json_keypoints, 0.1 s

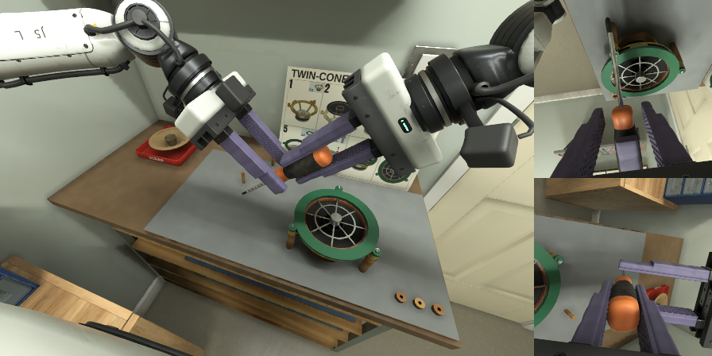R 395 38 259, 3 71 -71, 5 71 71, 29. L 395 61 239, -5 -70 -71, 100 -7 -1, 49. Base. Head 15 45. Camera 149 21 476, 68 18 -71, 26 -97 0
{"right": {"points": [390.6, -46.3, 343.7, 393.4, 21.2, 241.5, 396.0, 55.8, 276.2]}, "left": {"points": [401.4, 145.4, 323.8, 429.6, 58.9, 238.4, 360.8, 63.4, 238.9]}, "base": [0.0, 0.0, 0.000], "head": [0.263, 0.785]}

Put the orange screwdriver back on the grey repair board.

{"right": {"points": [390.5, -46.4, 343.8, 393.6, 24.7, 245.2, 395.6, 52.2, 272.9]}, "left": {"points": [401.0, 145.5, 324.1, 410.9, 60.1, 238.8, 379.1, 62.2, 239.0]}}
